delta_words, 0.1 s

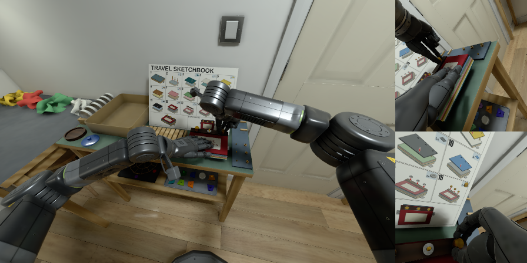R 100 378 411, -5 100 0, 71 3 70, 14, tips 14 32 125, 24 60 125, 6 62 125, -10 40 60, -21 39 54. L -29 425 284, 9 99 8, -77 12 -62, 30, tips 56 -104 75, 27 -143 96, 5 -153 102, -18 -145 98, -40 -123 85. Base. Head 4 33. Camera 1257, -1 68 73, 100 1 0

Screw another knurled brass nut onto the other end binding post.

R right 1 tipaway 1 ccw 23 open 3t500498500i500503500m500501500r500500501l500500500 L left 3 down 10 near 2 tipnear 3 tipleft 3 close 15t500500500i500500500m500523519r500501501l500501501 B500500500
